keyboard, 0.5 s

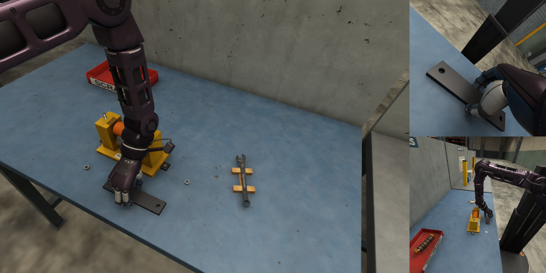R -158 561 314, 0 100 -1, -42 -1 -91, 31, tips 13 14 104, 20 58 105, 6 58 105, -9 33 53, -18 33 48. Base. Camera 573, 4 72 69, 100 -5 0

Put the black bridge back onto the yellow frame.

> r24 w1 x15 ring 0 0 -3 little -1 0 -2
